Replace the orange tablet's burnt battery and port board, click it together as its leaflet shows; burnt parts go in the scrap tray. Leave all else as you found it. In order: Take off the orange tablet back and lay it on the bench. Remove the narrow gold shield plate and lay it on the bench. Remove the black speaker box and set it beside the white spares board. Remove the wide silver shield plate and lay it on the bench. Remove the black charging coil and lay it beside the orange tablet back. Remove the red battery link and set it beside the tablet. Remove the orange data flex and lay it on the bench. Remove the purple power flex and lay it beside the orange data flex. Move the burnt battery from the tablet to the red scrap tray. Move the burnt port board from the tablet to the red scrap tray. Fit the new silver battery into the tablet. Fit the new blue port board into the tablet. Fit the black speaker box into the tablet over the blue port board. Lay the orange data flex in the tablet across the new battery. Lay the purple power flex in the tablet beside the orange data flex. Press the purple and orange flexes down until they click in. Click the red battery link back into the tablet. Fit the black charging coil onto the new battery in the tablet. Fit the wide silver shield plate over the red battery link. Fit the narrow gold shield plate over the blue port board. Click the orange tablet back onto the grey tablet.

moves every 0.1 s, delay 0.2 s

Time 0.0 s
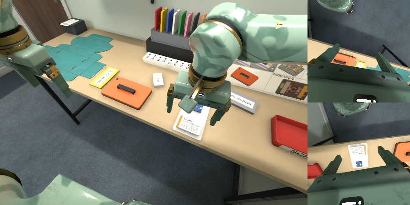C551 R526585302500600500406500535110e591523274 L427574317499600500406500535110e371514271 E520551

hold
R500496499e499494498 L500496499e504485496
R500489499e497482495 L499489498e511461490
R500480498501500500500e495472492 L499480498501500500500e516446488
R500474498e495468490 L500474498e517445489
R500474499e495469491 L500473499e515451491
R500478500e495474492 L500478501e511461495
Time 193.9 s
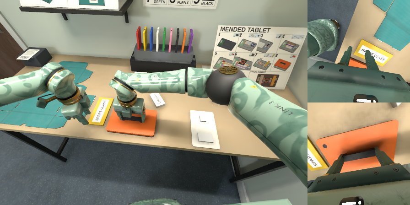C552 R477634329500600500599500486098e543562308 L429624323500600500487500599039e378556274 E496552

hold
R500498500 L501500500500500500540
R500490499 L501500500500500500540
R501480497 L500499499500500500540
R502471489 L500499499500500500537
R501465480
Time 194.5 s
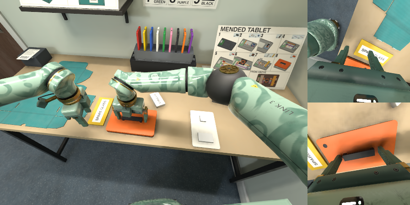C552 R477632329500600500599500487110e544560309 L429624323500600500487500599082e378556274 E496552

R502463474
R503463471
R502465470
R502468473
R502476479
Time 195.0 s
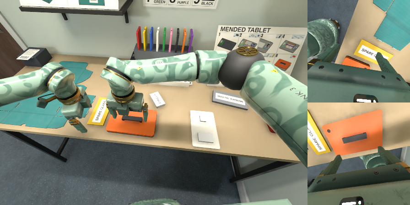C552 R478615318500600501599500487110e548551311 L429624323500600500487500599110e378556274 E496552

R501484486
R500492493
hold
hold
hold
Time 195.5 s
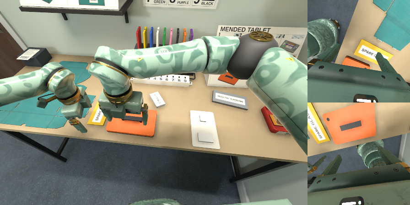C552 R478604309500600500599500487110e549545312 L429624323500600500487500599110e378556274 E496552

hold
hold
hold
hold
hold
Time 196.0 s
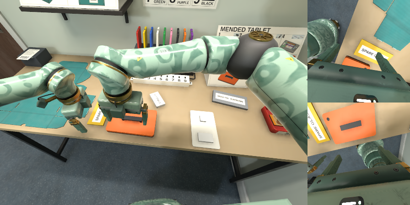C552 R478604309500600500599500487110e549545312 L429624323500600500487500599110e378556274 E496552

hold
hold
hold
hold
hold
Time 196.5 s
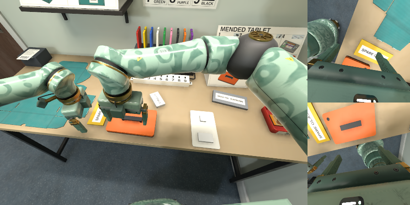C552 R478604309500600500599500487110e549545312 L429624323500600500487500599110e378556274 E496552

done
